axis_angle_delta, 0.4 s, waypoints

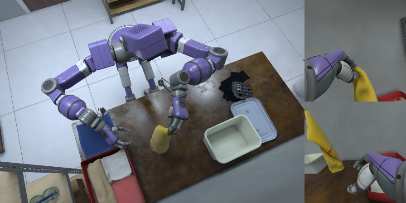R 540 -197 162, 14 71 -69, 99 -6 14, 60, tips 15 9 125, 24 84 125, 6 84 125, -10 40 66. L 620 -3 385, 55 -56 -61, -78 -9 -62, 0, tips 15 -45 122, 24 -57 125, 6 -51 123, -10 -43 56. Base. Camera 768 -129 1200, -33 11 -94, 33 94 0

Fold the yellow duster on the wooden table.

right position: 0.0 0.0 0.0; gripper: 6.0; thumb: 0.0 0.0 0.0; index: 0.0 0.0 0.0; middle: 0.0 0.0 0.0; ring: 0.0 0.0 0.0
left position: 4.7 -1.8 -0.4; rotation: -0.59 -0.80 0.06 15.2; gripper: 0.0; thumb: 0.1 -0.8 -0.3; index: -0.1 0.7 -0.3; middle: 0.0 0.1 0.0; ring: 0.0 0.0 0.0
base: 0.0 0.0 0.0
